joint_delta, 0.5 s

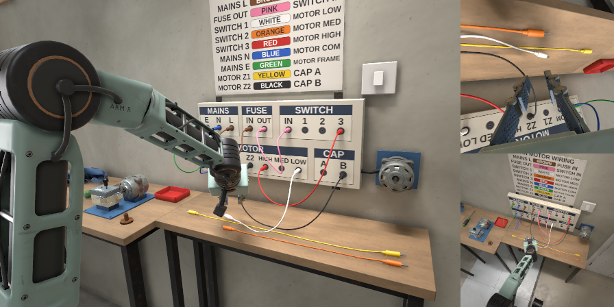R joints 16 5 11 117 64 28 -85, 598 61 84, 68 36 -64, -47 88 -1, 31. Torso joints 88. Base. Camera -86 -352 412, 83 50 -23, 50 -86 -6

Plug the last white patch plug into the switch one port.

R488552511452491520481500 B500500500
